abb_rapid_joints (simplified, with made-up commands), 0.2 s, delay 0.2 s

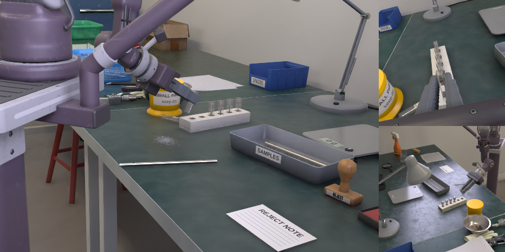R joints 1 66 2 126 -146 68 7, 603 -88 85, 68 -51 -53, -61 -79 -1, 13. Camera -510 -431 373, 91 28 -30, 31 -95 4
MoveAbsJ [0.7,66.2,1.6,125.6,-146.0,68.2,7.3], v10, fine, tool0;
g_MoveTo 12.6;

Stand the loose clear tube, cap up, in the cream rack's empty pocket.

MoveAbsJ [-6.7,79.1,-2.1,121.7,-139.3,89.6,15.5], v300, fine, tool0;
g_MoveTo 9.4;
